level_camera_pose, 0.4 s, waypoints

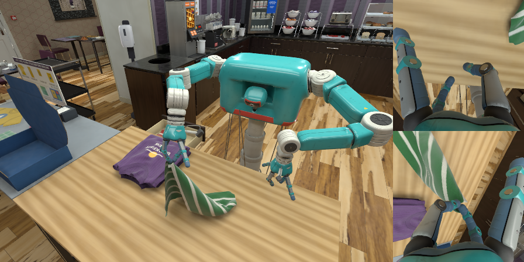R -95 486 557, -11 91 -40, -81 -32 -49, 0, tips 0 -4 121, 96 0 108, 0 9 122, -95 0 110. L 321 665 608, 0 100 1, -95 0 -33, 27, tips 0 21 123, 95 0 110, 0 -20 123, -96 0 108. Base. Camera 1590, -1 55 84, 100 2 0
R476621389489591460419468451000t500500500i500500500m500500500r500500500 L580666402500600501405500467027t500500500i500500500m500500500r500500500 B500500500

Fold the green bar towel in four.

R476622389488591460418468452000t500505498i500500501m500490495r498500499 L580667403500600501405500468027i502500498
